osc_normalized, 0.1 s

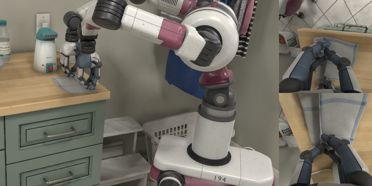R 696 -20 825, 0 0 -100, 71 71 0, 0, tips 0 -4 145, 23 -2 145, 0 11 150, -23 -2 145. L 579 85 824, -5 -5 -100, 71 70 -7, 0, tips 0 4 146, 23 3 145, 0 -12 148, -23 -1 145. Camera 103 1628 1482, 15 -91 -39, -97 -20 10

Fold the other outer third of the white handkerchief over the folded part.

[0.008, 0.006, 0.004, 0.000, 0.000, 0.000, 0.74, 0.000, -0.112, 0.006, 0.000, 0.070, 0.000, 0.000, 0.088, 0.000, 0.000, 0.094, 0.006, 0.004, 0.002, -0.002, 0.000, 0.000, 0.000, 0.72, 0.000, 0.113, 0.013, 0.000, -0.087, 0.006, 0.000, -0.087, 0.000, 0.000, -0.057, 0.001]
